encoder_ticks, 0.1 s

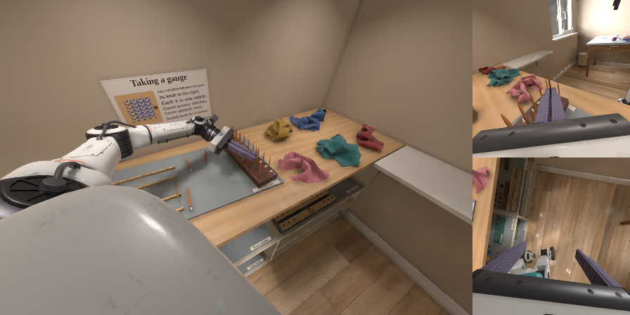R joints 6 114 34 134 -50 91 -109, 274 -280 331, 15 3 -99, -29 -95 -8, 128. L joints 46 66 -60 65 -26 69 -100, 530 330 127, 33 -88 -34, -94 -35 0, 4. Torso joints 387. Base. Head 42 41. Camera 132 57 544, 56 51 -66, 67 -74 0
2119,3349,2434,3575,1481,3089,806,128,2577,2802,1370,2792,1748,2836,910,4,387,0,0,2048,2530,2517

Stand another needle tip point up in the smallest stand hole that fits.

2118,3350,2434,3575,1481,3089,806,128,2573,2798,1370,2786,1748,2836,904,0,387,0,0,2048,2529,2517
